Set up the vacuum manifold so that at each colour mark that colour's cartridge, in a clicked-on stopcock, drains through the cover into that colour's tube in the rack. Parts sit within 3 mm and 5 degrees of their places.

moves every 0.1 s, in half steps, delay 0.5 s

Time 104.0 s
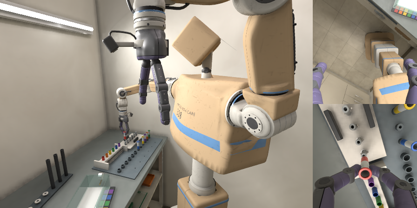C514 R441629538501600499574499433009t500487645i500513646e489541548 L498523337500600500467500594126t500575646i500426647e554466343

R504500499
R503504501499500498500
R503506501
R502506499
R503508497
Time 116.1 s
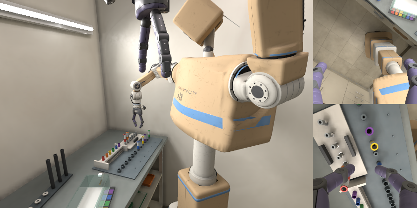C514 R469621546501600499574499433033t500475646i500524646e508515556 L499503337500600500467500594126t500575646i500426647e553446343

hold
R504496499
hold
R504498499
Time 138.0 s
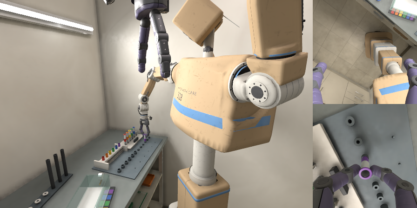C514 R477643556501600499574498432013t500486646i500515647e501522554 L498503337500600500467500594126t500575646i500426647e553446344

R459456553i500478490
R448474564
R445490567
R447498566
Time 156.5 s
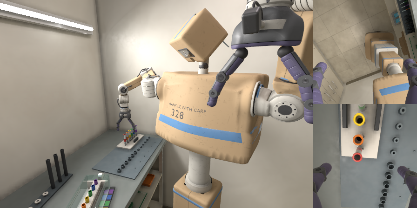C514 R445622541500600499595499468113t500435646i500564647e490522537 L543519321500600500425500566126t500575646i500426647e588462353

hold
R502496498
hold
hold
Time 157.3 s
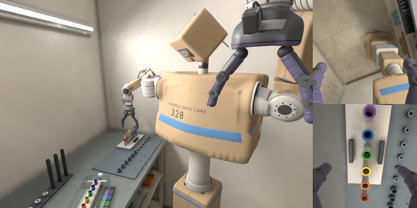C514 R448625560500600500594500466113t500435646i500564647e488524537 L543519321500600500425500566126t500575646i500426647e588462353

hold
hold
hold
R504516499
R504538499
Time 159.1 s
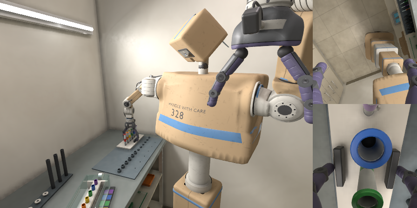C514 R448651559500600500594500466102t500440647i500558647e482543536 L543519321500600500425500566126t500575646i500426647e587462353

Rt500524500i500460497
Rt500540495i500439486
R502496500t500545493i500435482
R502486500t500547491i500435480
R502474500
R502456498
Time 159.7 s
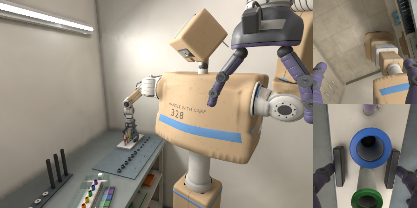C514 R448651559500600500594500466095t500444646i500556647e482543536 L543519321500600500425500566126t500575646i500426647e587462353

R502438498
R504416499
R501406492
R498420469
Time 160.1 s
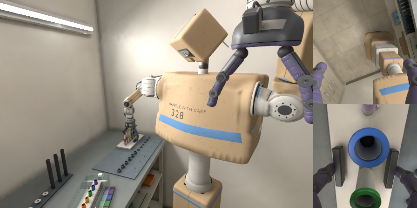C514 R448649559500600500594500466092t500445646i500554647e483541537 L543519321500600500425500566126t500575646i500426647e587462353

R492444442498498498500e516472500
R487468419498496500500e508490499 Le497500504
R485486407500496500500
R485496403500496500500
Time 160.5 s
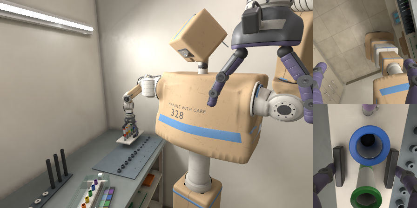C514 R448635559500600501594501466092t500445646i500554647e487529538 L543519321500600500425500566126t500575646i500426647e588462353

R483496403498494500500
R486496401498494500500
R487496403498494500500e466514497
R486496401498494500500e458518496
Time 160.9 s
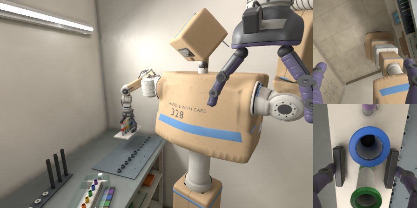C514 R446626546500600500595500468092t500445646i500554647e490524538 L543519321500600500425500566126t500575646i500426647e588462353

R485494405498492500500
R487494405498492500500
R487496407500492500500
R487496405500492500500
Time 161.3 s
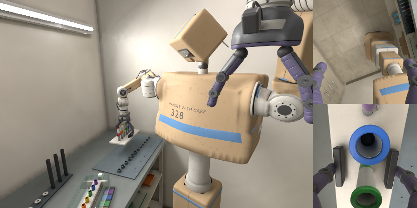C514 R443626528500600501596500471092t500445646i500554647e486525537 L543519321500600500425500566126t500575646i500426647e587462353

R487494403498492500500e418520466
R487494403498492500500
R487494405498492500500
R487494405498492500500
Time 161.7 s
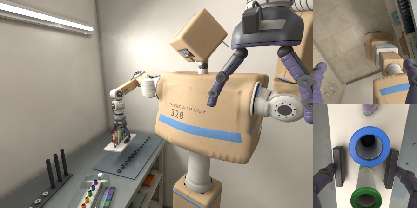C514 R439626504500600500597500477092t500445646i500554647e470528534 L543519321500600500425500566126t500575646i500426647e588462353

R485494403498492500500
R487494403498492500500
R487494405498492500500
R487494403500492500500
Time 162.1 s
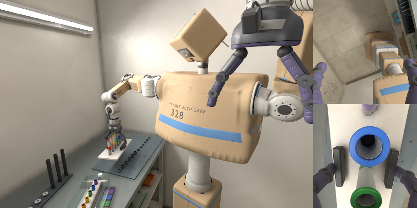C514 R436626483500600501599500483092t500445646i500554647e452532524 L543519321500600500425500566126t500575646i500426647e588462353

R487494405500494500500
R487494405498494502500
R487494407500492502500e463498406
R489494408500494500500
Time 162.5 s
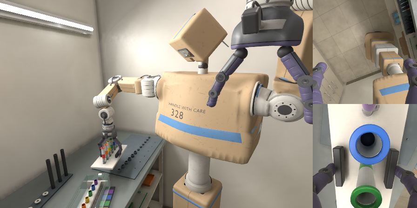C514 R433626464500600500599500488092t500445646i500554647e439534512 L543519321500600500425500566126t500575646i500426647e588462353

R487492403498494500500
R487494403498494500500e485494403
R487494405500494502500e492490400
R488494415e498494411
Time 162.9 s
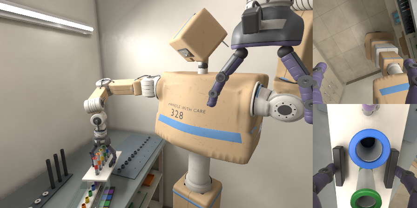C514 R429626441500600500600500494092t500445646i500554647e425536486 L543519321500600500425500566126t500575646i500426647e588462353

R490498426498496502500
R494504445
R497508467
R500504486
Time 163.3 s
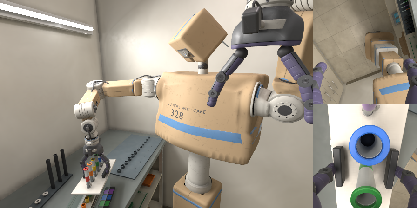C514 R426626420501600500600499499092t500445646i500554647e422534465 L543519321500600500425500566126t500575646i500426647e588462353

hold
hold
hold
hold
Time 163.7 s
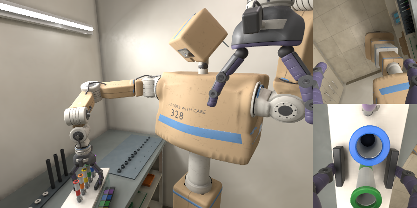C514 R424628405501600500600499501092t500445646i500554647e423536453 L543519321500600500425500566126t500575646i500426647e588462354

R502492500502500500500
R504496501
R504500501502498502500
R504504501502498502500
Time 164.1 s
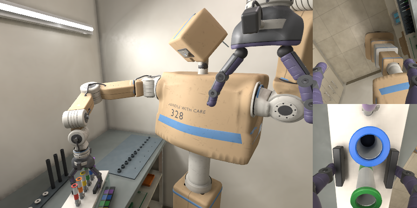C514 R423629404500600499600500501092t500445646i500554647e423536452 L543519321500600500425500566126t500575646i500426647e588462354

R504502499
R504502499
R504504501
R504504503
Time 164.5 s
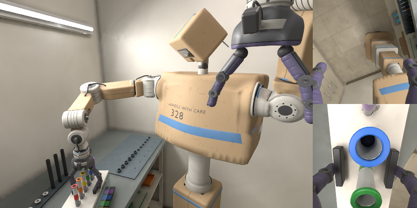C514 R423629404500600501600500501092t500445646i500554647e423536452 L543519321500600500425500566126t500575646i500426647e588462354

R504504501
R504502501
hold
hold
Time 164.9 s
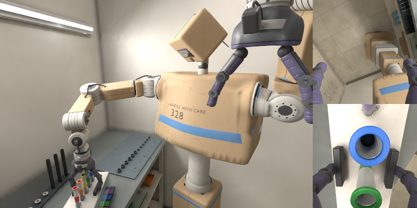C514 R423631404499600501600501502092t500445646i500554647e423537451 L543519321500600500425500566126t500575646i500426647e588462354

Rt500535497i500448490
Rt500512500i500481500
R502498502t500499500i500501500
Rt500497500i500503500
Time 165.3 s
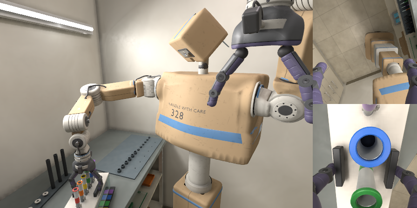C514 R424633404499600501600501502092t500446646i500555647e423538451 L543519321500600500425500566126t500575646i500426647e588462354

Rt500495500i500504501
R504494501t500488499i500510500
R504482501t500492500
R502466500t500497500i500503499
R504444501i500499500e496464499
R504428501i500498500e500442500
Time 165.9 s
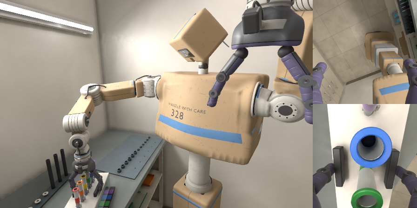C514 R423633404499600501600501502099t500442646i500558647e423538451 L543519321500600500425500566126t500575646i500426647e588462354

R504416499t500501500e502428498
R504412501e506426499
R502414500e510430499
R502420500e512438500
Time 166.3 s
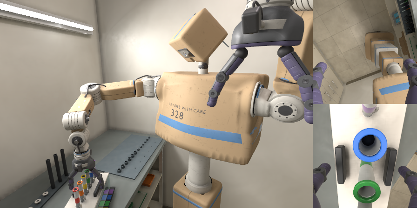C514 R423629404499600501600501502116t500434646i500566647e423536451 L543519321500600500425500566126t500575646i500426647e588462354

R504438501e510456499
R504454501e509470495
R504478501
R502490500
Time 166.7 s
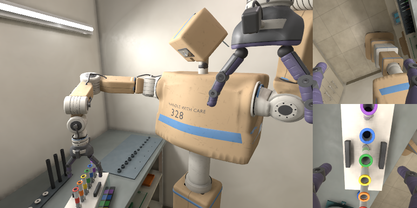C514 R424610404499600500600501502112t500435646i500564647e424518453 L543519321500600500425500566126t500575646i500426647e588462353

R502496500
hold
hold
hold
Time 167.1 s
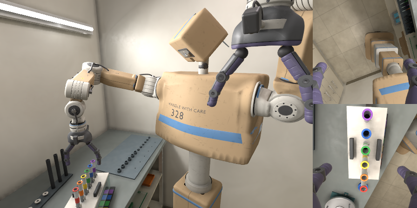C514 R424599404499600501600501502112t500436646i500564647e425511454 L543519321500600500425500566126t500575646i500426647e588462354

hold
R506496503
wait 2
R504498501
hold
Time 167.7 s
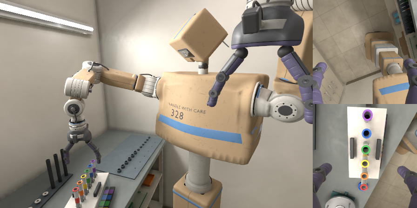C514 R423599404499600501600501502112t500436646i500564647e426511454 L543519321500600500425500566126t500575646i500426647e588462354

hold
hold
hold
hold
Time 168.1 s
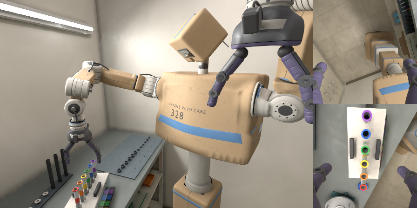C514 R424598404499600501600501502112t500436646i500564647e426511454 L543519321500600500425500566126t500575646i500426647e588462354

hold
hold
hold
hold
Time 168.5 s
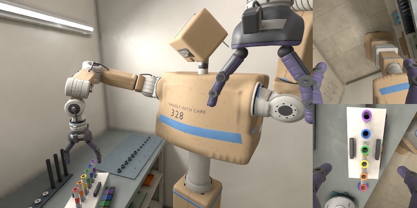C514 R424599404499600501600501502112t500436646i500564647e426511454 L543519321500600500425500566126t500575646i500426647e588462354

hold
hold
hold
hold
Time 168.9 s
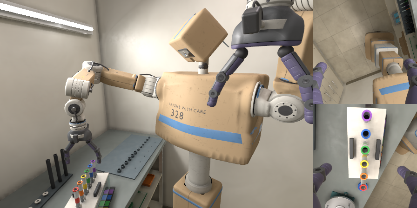C514 R424599404499600501600501502112t500436646i500564647e426511454 L543519321500600500425500566126t500575646i500426647e588462354

done
